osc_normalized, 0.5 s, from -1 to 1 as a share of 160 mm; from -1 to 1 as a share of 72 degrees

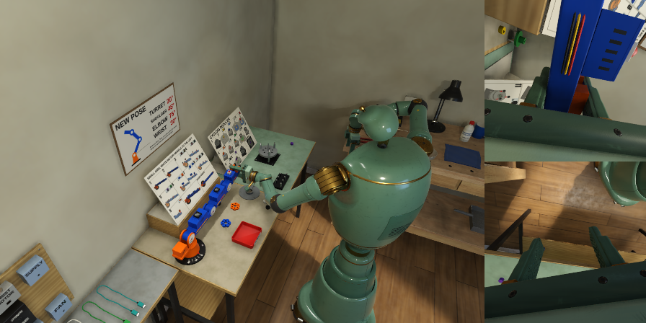R 437 -240 248, 0 1 -100, -89 45 0, 65. L 644 418 159, 77 63 0, -10 12 99, 40. Base. Camera -698 960 1354, 72 -32 -62, -42 -91 -1

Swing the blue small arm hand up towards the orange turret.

[0.000, 0.000, 0.000, 0.000, 0.000, 0.000, -0.18, -0.139, 0.166, 0.594, -0.226, -0.183, -0.003, 1.00, 0.000, 0.000, 0.000]
